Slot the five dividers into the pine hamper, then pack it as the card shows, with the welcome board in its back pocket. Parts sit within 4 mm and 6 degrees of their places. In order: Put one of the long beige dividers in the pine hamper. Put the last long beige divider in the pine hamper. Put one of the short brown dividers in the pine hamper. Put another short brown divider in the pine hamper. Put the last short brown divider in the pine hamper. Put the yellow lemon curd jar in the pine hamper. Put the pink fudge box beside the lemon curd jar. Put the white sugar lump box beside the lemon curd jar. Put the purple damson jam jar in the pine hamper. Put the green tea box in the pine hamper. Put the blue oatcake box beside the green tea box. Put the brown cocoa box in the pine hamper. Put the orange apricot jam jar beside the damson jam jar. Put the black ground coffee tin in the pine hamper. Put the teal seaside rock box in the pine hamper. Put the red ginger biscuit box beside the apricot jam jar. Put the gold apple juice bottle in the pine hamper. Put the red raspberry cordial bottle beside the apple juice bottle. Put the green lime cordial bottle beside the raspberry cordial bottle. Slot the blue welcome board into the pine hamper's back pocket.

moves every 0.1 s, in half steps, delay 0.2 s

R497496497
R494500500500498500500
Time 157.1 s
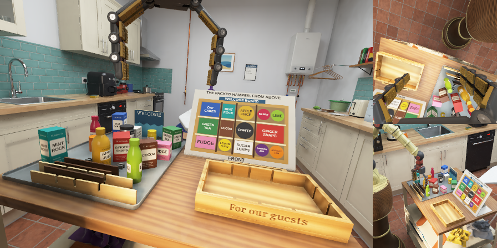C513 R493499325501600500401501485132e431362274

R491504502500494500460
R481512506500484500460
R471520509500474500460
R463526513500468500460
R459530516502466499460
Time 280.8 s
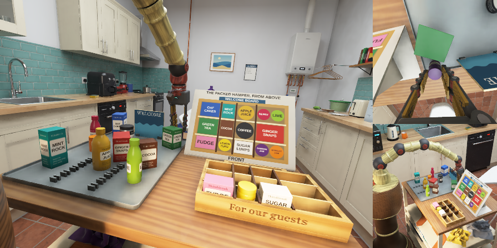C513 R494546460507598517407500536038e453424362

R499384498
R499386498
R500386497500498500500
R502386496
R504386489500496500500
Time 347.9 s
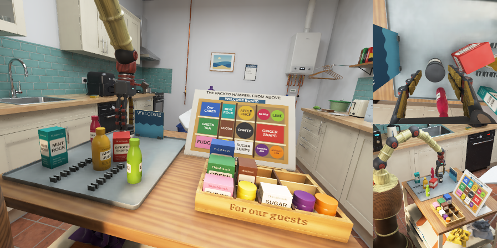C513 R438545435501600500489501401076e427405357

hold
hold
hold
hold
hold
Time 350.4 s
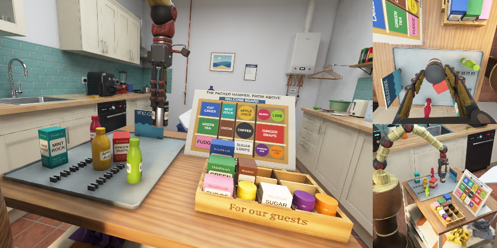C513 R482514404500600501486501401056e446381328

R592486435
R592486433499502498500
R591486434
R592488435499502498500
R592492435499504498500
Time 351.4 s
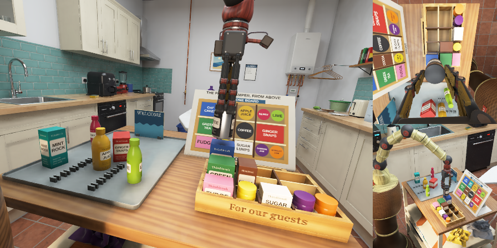C513 R533511370499600500482500402056e469382313

R585518439499502498500
R570528449
R551532462
R527524477
R509512489
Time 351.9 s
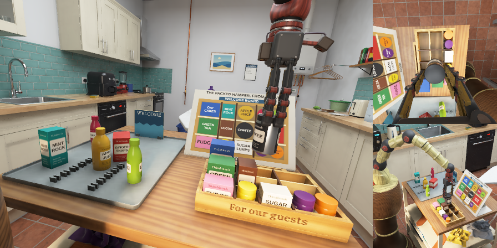C513 R555516355499600500480500402056e482390309

hold
R496498498500502500500
hold
hold
hold
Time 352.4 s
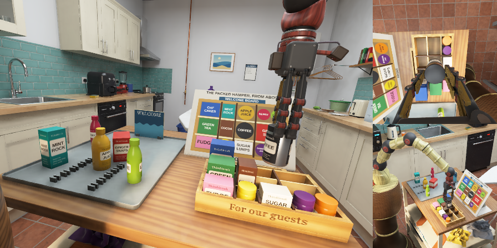C513 R558519353500600500479500402056e483391309

hold
hold
hold
R494496500
R492502499500500497500
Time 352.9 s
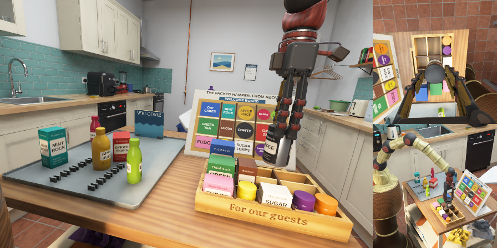C513 R558519353500600500479500402056e483391309

R490518501
R490532501
R494548500499500498500
R497554500
R496552498
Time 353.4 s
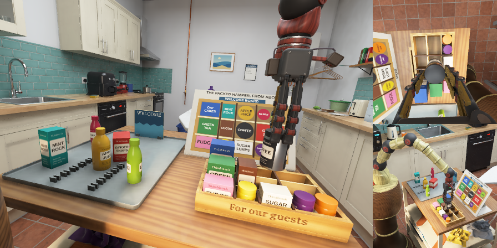C513 R557525354501600500479500402056e485394310

R497538497
R497520497
R497506497
R496498498
hold
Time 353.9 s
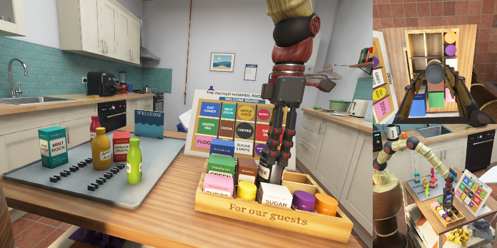C513 R557536354501600500479500402056e487399312

hold
hold
R499504498
R499514498
R497528497
R499534498500500500513
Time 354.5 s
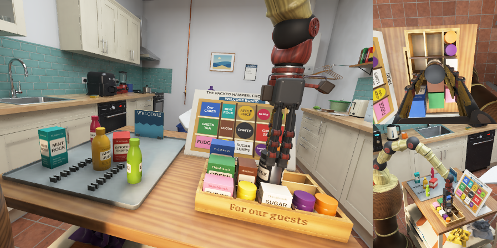C513 R557538354501600500479500402056e488401313

R499530498
R499516498
hold
hold
hold
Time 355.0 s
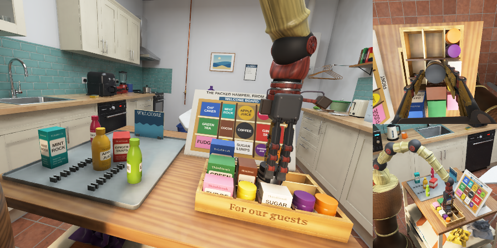C513 R557545354501600499479500402066e490405314

hold
hold
R499488498
R496476498
R489456499
R476440502
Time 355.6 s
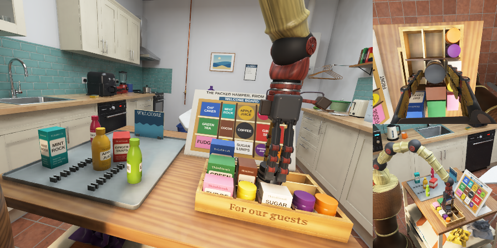C513 R557544354501600499479500402070e490404313

R451434507500502500500
R424444512500502500505
R404458516500502500500
R394470517
R391482516500504503500
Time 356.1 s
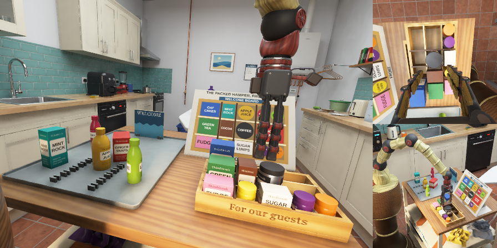C513 R545531356502600500478500402069e477390312

R389490518500504503500
R389492520500504503500
R386492517
R386492517501504502500
R386492517
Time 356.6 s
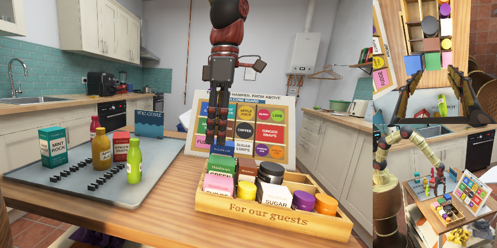C513 R516527361502600500475500403074e461381313

R388492519501504502500
R388494519
R388494519500502503500
R388494519500502503500
R389492520501504502500
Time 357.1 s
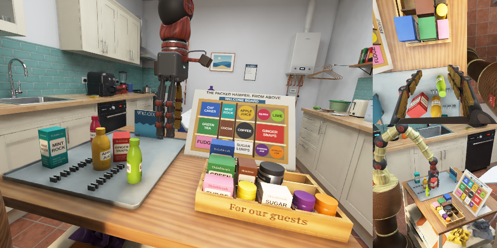C513 R486526366502600500472501404074e446375313

R388494519501504502500
R386494517500504503500
R388494519
R389494520501502504500
R389492520503504503500
